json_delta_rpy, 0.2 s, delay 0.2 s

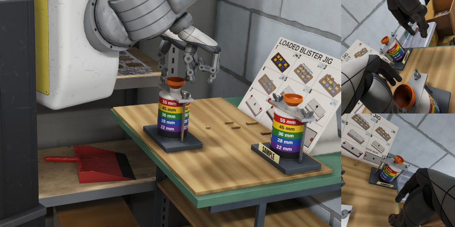R 458 -86 255, 0 0 -100, 68 -74 0, 16, tips 15 28 134, 16 73 136, 7 47 80, -11 44 71. L 517 61 222, 0 0 -100, -46 89 0, 58, tips 13 -14 134, 26 -88 136, 6 -89 136, -11 -81 131. Base. Camera -668 -1013 685, 69 63 -34, 69 -72 6

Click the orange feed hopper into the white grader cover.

{"right": {"position": {"x": 0.0, "y": -0.5, "z": 0.0}}, "left": {"position": {"x": 14.0, "y": 30.4, "z": 16.5}, "rotation": {"roll": -0.1, "pitch": 0.0, "yaw": 4.1}, "grip": 0.65, "thumb": {"thumb_x": 0.1, "thumb_y": -1.2, "thumb_z": -0.1}, "index": {"index_x": 0.5, "index_y": 1.3, "index_z": -0.3}, "middle": {"middle_x": 0.0, "middle_y": 1.4, "middle_z": -0.5}}}
